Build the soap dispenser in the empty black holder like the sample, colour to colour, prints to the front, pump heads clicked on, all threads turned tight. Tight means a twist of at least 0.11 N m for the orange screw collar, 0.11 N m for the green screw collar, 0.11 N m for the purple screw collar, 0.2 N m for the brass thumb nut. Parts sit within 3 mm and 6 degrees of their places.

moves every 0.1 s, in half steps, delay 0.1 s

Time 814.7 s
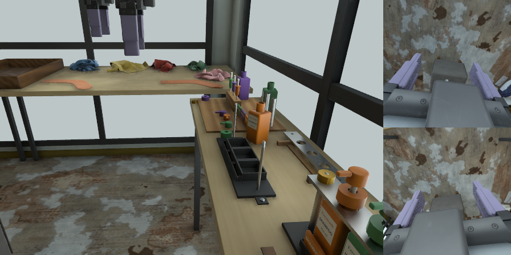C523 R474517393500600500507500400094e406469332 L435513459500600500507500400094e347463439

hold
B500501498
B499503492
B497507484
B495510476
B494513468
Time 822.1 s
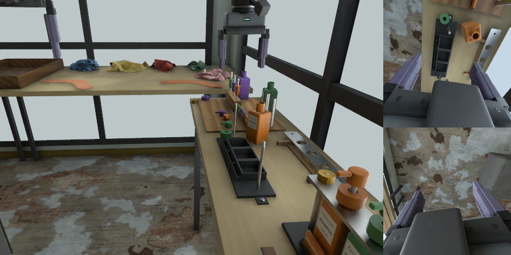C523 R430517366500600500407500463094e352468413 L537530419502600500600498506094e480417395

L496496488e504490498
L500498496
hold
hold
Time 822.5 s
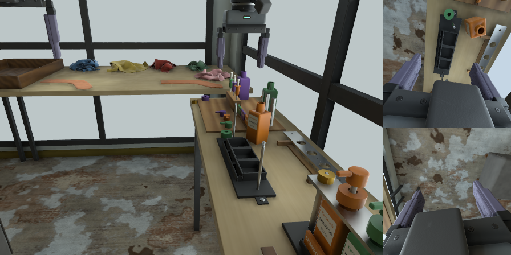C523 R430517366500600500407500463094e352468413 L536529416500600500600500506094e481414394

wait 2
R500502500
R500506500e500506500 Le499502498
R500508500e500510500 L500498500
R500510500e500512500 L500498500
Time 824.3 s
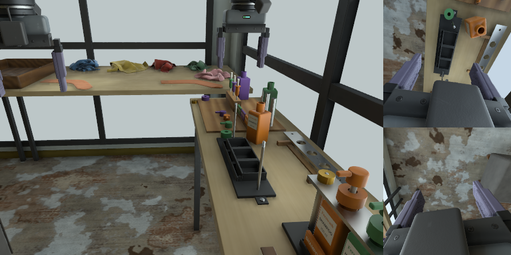C523 R430533366500600500407500463094e352484413 L536529416500600500600500506094e478420390

R500538500e500538500 Le496514493
R500540500e500540500 Le497516495
R500540500e500540500 Le496516496
R500540500e500540500 Le496516496
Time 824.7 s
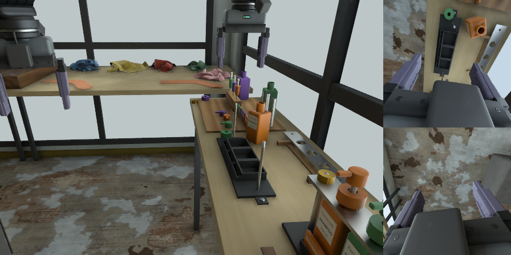C523 R430542366500600500407500463094e352493413 L536529416500600500600500506094e477423389

R500542500e500540500 Le496516496
R500544500e500540500 Le496516496
R500546500e500540500 Le496516497
R500546500e500540500 Le496514497
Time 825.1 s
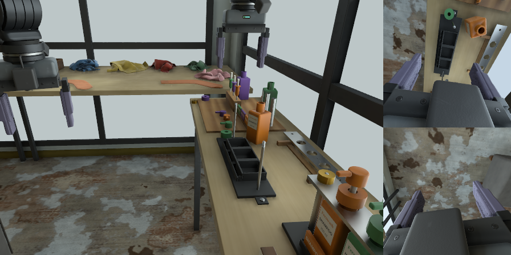C523 R430552366500600500407500463094e352502413 L535529416500600500600500506094e476427388

R500544500e500540500 Le496514497
R500540500e500540500 Le496516497
R500538500e500540500 Le496516497
R500540500e500540500 Le496516497
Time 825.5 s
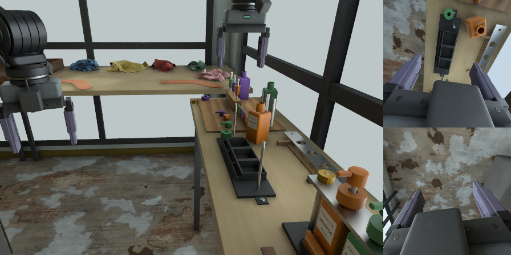C523 R430562366500600500407500463094e352511413 L536529416500600500600500506094e475430387

R500540500e500540500 Le496516500
R500538500e500540500 Le496516500
R500538500e500540500 Le496516500
R500540500e500540500 Le496516500
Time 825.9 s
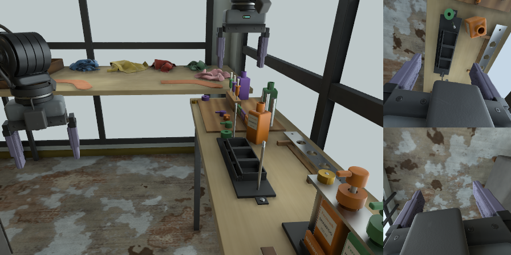C523 R430570366500600500407500463094e352519413 L536529416500600500600500506094e474434387

R500540500e500540500 Le496516500
R500540500e500540500 Le496516502
R500540500e500540500 Le496516502
R500540500e500540500 Le496516502
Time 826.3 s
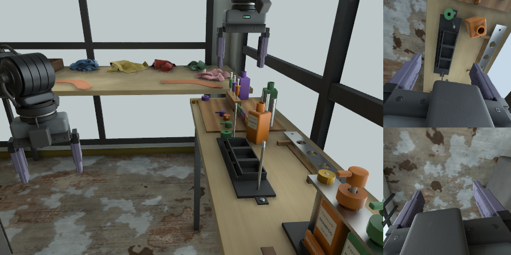C523 R430580366500600500407500463094e352528413 L536529416500600500600500506094e473437387

R500538500e500540500 Le496516502
R500538500e500540500 Le496516502
R500536500e500540500 Le496516502
R500534500e500540500 Le496516504
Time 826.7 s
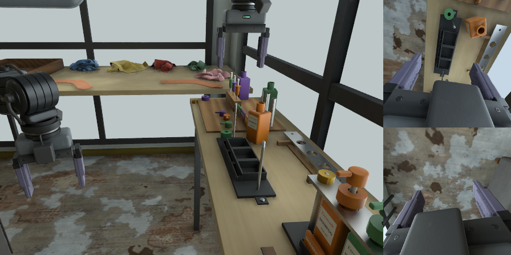C523 R430588366500600500407500463094e352537413 L535529416500600500600500506094e471441387

R500532500e500540500 L500502500e496516504
R500530500e500538500 Le496516504
R500530500e500532500 Le497514504
R500528500e500528500 Le497512504
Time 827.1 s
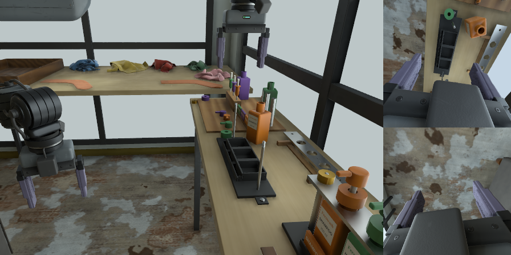C523 R430595366500600500407500463094e352546413 L535529416500600500600500506094e470444388

R500526500e500524500 Le497510504
R500522500e500522500 Le499510503
R500520500e500520500 Le499510503
R500518500e500518500 Le499508503
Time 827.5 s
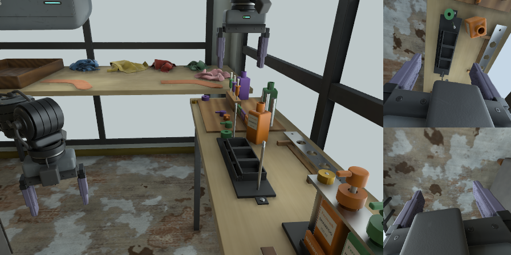C523 R430601366500600500407500463094e352552413 L535529416500600500600500506094e469447388

R500516500e500514500 L500502500
R500512500e500512500
R500510500e500510500
R500508500e500506500
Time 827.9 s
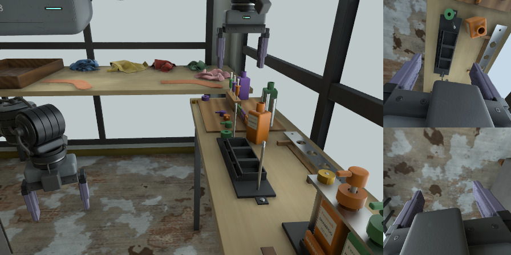C523 R430604366500600500407500463094e352555413 L535529416500600500600500506094e469448389

Re500504500
hold
hold
L501502502498500501460
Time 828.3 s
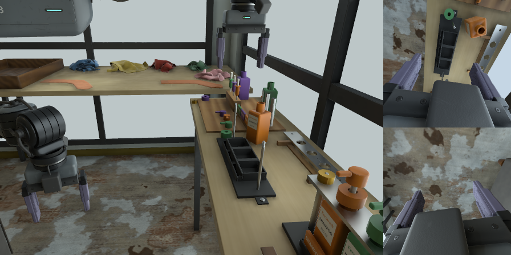C523 R430604366500600500407500463094e352556413 L535529416500600500600500506094e469449389

L499514512496500500460e510490506
L496528522490500498460e517480512
L493548539483500497500e539466525
L492566555477500498500e572454545
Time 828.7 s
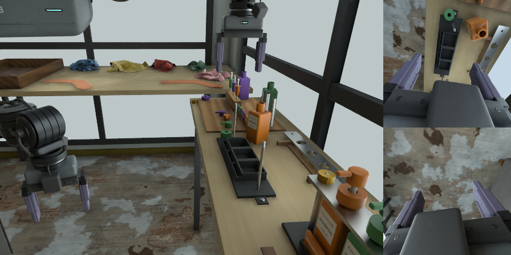C523 R430604366500600500407500463094e352556413 L535533419501600494600500506089e471446390

L491578563472500498466e602462561
L489582564472500498500e617496564
L488588557477500498500e614536559
L492596547481500498500e607550563
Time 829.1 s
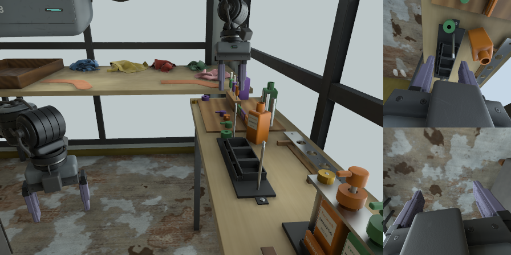C523 R430604366500600500407500463094e352556413 L533551433501597474600500506048e492440402

L495598530487500497500e585556554
L496592515493498499500
L498572505
L499546503
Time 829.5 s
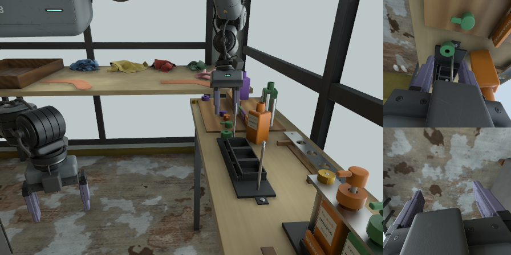C523 R430605366500600500407500463094e352556413 L532572439502594466600500507048e511453413

L501522502499500498500
L501506502
hold
hold
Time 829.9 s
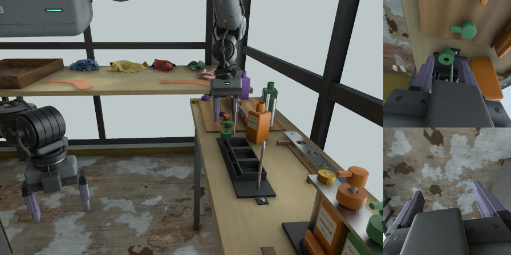C523 R430605366500600500407500463094e352556413 L532576439503594466600500507048e514458415

L500518491
L499536485
L501542484
L502538486
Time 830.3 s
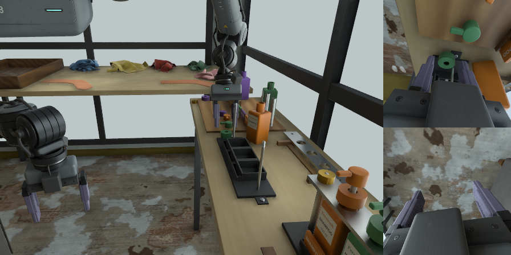C523 R430605366500600500407500463094e352556413 L532581437503594466600500507048e514461414

L501522493
L499506498
hold
hold
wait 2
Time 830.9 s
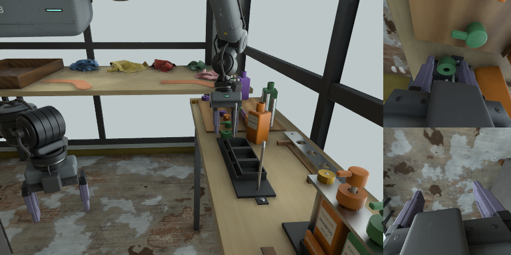C523 R430605366500600500407500463094e352556413 L532585435503594466600500507048e514465413

L500500500500500500482
hold
hold
hold
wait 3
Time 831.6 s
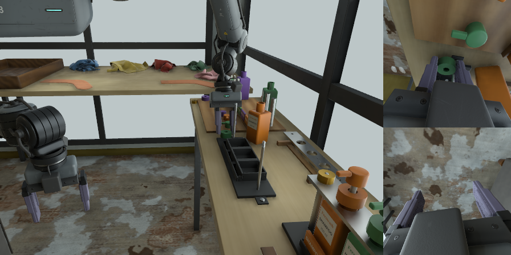C523 R430605366500600500407500463094e352556413 L532585435503594466600500507035e514465413

hold
L501492502
L500476504
L496464518
L489458541
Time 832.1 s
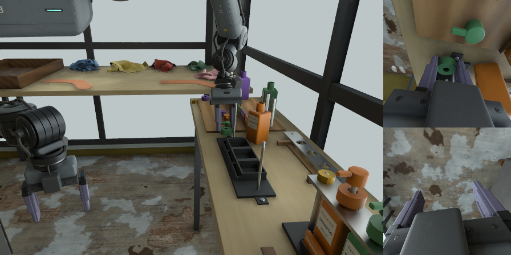C523 R430605366500600500407500463094e352556413 L532582436503594466600499507035e514463413

L485462568
L479474591e547484571
L477494592e555488591
L479516582e547514580
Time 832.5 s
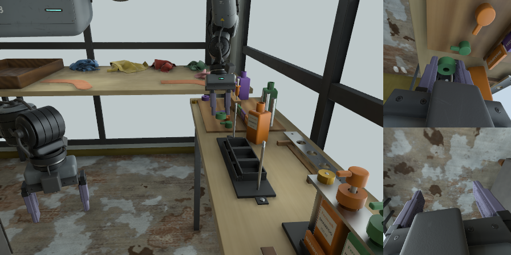C523 R430604366500600500407500463094e352556413 L528575452503594466600499507035e519459422

L485530559e533528557
L489534532e521532537
L496526515e511518517
hold
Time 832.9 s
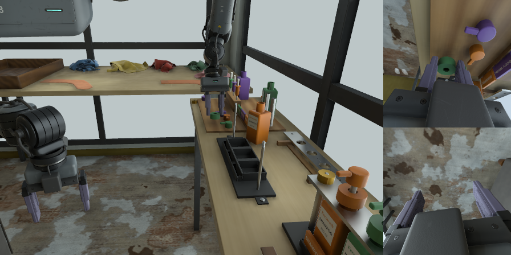C523 R430605366500600500407500463094e352556413 L525581464503594466600500507035e527464436

hold
hold
hold
hold
L500508500505500502500
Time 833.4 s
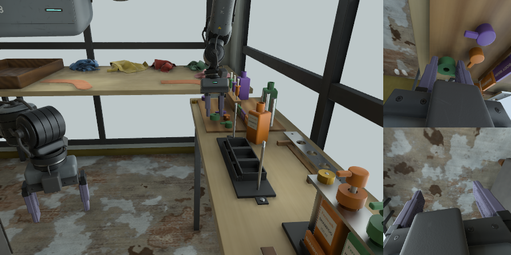C523 R430605366500600500407500463094e352556413 L525582464503594466600500507035e528464437

L500516500510500502500
L500518500509502500500
L500514500507500501500
hold
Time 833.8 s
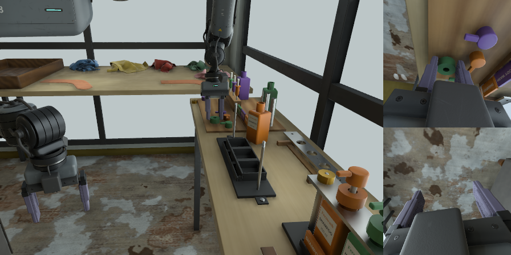C523 R430604366500600500407500463094e352556413 L525585464502596471600500506035e527465433

hold
hold
L501500502502500499510
hold
L500500500
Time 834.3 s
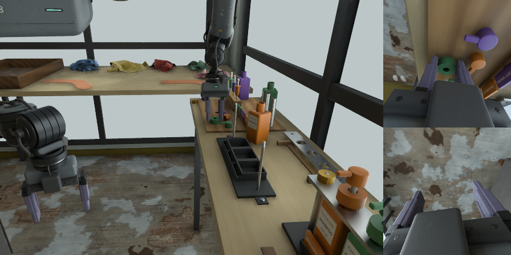C523 R430605366500600500407500463094e352556413 L526585464502596473600500507035e526466432

hold
L500498500
L500482500
L502462499
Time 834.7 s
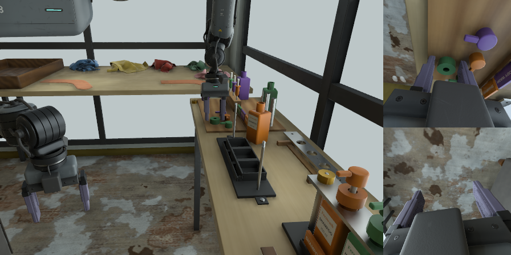C523 R430605366500600500407500463094e352556413 L526585464502596473600500507045e526466431

L509444496503502501500
L522436491505500502500
L552450483514500502500
L580470473523500502500
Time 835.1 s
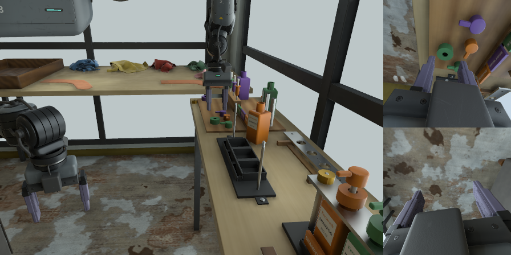C523 R430605366500600500407500463094e352556413 L528574463502597475600500507045e522458426

L596486468526500503500
L594498469526498503500
L572514478521498501500
L542522486513500500500
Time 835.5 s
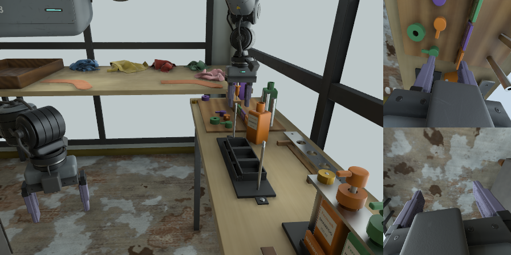C523 R430604366500600500407500463094e352556413 L547570457500600494600501507045e512456414

L517516494
L506504499502500499500
L501500502
L500500500
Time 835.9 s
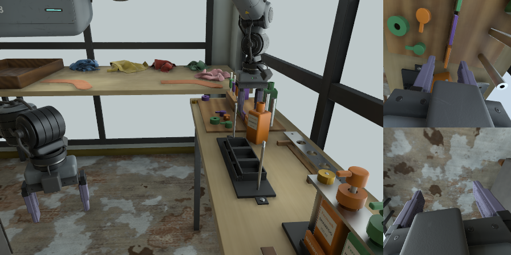C523 R430605366500600500407500463094e352556413 L553573455500600500600500507045e512459412

L500504500500500500475
L498516501
L498530501
L499538498
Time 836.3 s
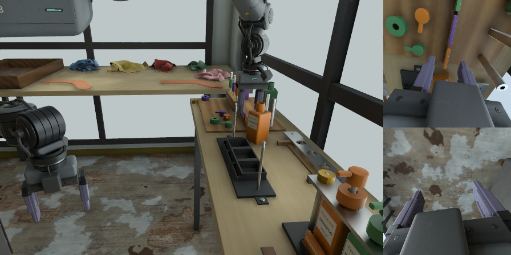C523 R430605366500600500407500463094e352556413 L553574455500600500600500507045e512460412

L500534500
L500520500
L500506500
hold
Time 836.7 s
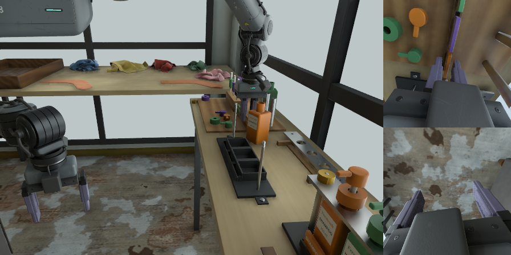C523 R430605366500600500407500463094e352556413 L553581455500600500600500507020e513465413

hold
L500500500500500500480
hold
hold
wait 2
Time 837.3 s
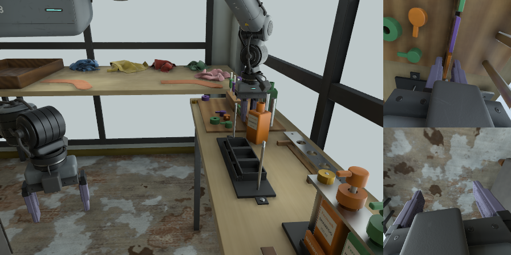C523 R430605366500600500407500463094e352556413 L553581455500600500600500507014e513465413

hold
L500498500
L500482500
L498462496e491468496
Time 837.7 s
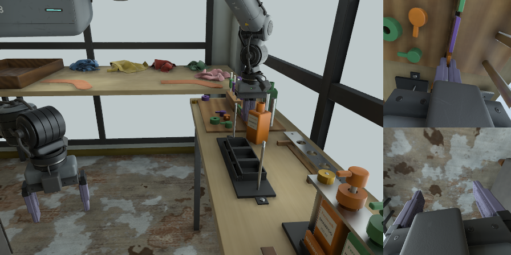C523 R430605366500600500407500463094e352556413 L553581455500600500600500507005e513465413

L492436484e478450487
L485412470e457434472
L475400450e437424464
L465400435e422422461
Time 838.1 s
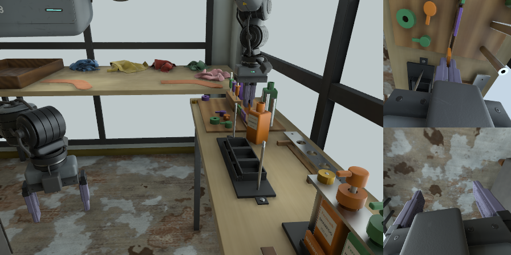C523 R430605366500600500407500463094e352556413 L550565450500600500600500507005e508455409

L456410421
L452424412
L450454409
L453490411
